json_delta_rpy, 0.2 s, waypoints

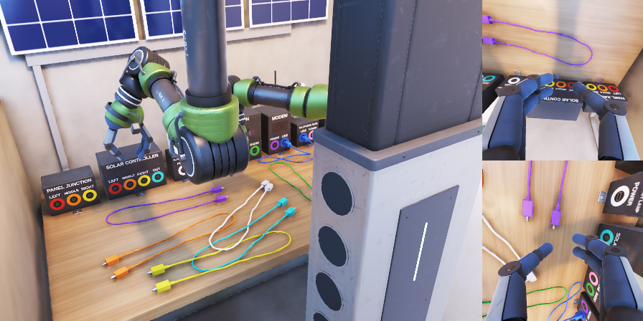R 441 32 77, 32 11 -94, 92 21 33, 30, tips 0 -24 146, 12 23 147, -12 23 147. L 458 297 182, 17 0 -98, 0 100 0, 29, tips 0 24 146, 12 -22 147, -12 -22 147. Base. Camera -451 439 584, 80 -41 -45, -47 -88 -4

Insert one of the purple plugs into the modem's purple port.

{"right": {"position": {"x": 3.1, "y": 34.1, "z": -6.7}, "rotation": {"roll": -3.3, "pitch": 11.3, "yaw": -18.6}, "thumb": {"thumb_x": 0.0, "thumb_y": -0.1, "thumb_z": 0.2}, "index": {"index_x": 0.0, "index_y": 0.1, "index_z": -0.1}, "middle": {"middle_x": 0.0, "middle_y": -0.3, "middle_z": -0.1}}, "left": {"position": {"x": 0.0, "y": 0.1, "z": -0.2}, "thumb": {"thumb_x": 0.0, "thumb_y": 0.3, "thumb_z": 0.1}, "index": {"index_x": 0.0, "index_y": -0.6, "index_z": 0.0}, "middle": {"middle_x": 0.0, "middle_y": -0.6, "middle_z": 0.0}}, "base": {"forward": 0.2, "left": 0.0, "turn_left": 0.0}}
